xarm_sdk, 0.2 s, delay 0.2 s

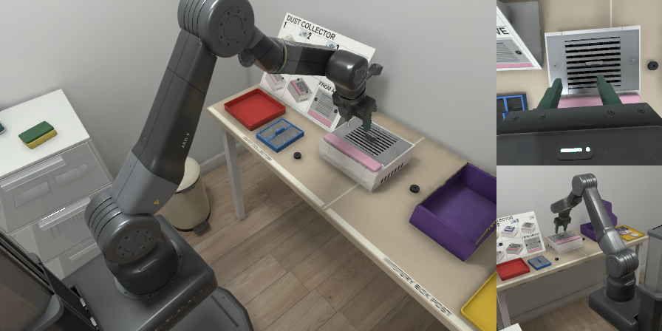R 741 -109 144, 39 -3 -92, -7 -100 1, 58. Camera 25 -478 765, 43 55 -72, 73 -68 -7
arm.set_servo_cartesian([741.0, -109.3, 144.4, 179.6, -23.0, -3.7])
arm.set_gripper_position(447)

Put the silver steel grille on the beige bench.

arm.set_servo_cartesian([773.7, -144.9, 145.1, 179.6, -25.8, -5.1])
